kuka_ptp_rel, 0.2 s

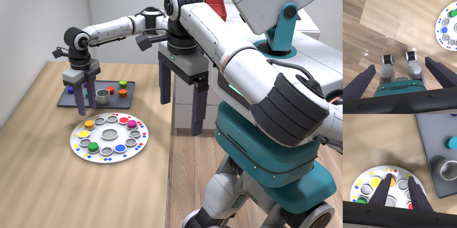R joints 45 80 -42 100 -96 95 -104, 401 -480 69, 0 0 -100, -87 -50 0, 42. L joints 121 8 -80 98 -57 99 -85, 304 -30 302, 0 0 -100, 0 -100 0, 128. Torso joints 315. Base. Camera 660 530 790, -41 -69 -59, -87 50 2

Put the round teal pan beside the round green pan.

R: PTP_REL {A1 -1.96, A2 5.20, A3 0.23, A4 -3.71, A5 3.11, A6 -2.65, A7 -7.18}
L: PTP_REL {A1 -0.03, A2 0.06, A3 -0.01, A4 0.01, A5 -0.02, A6 0.00, A7 -0.04}
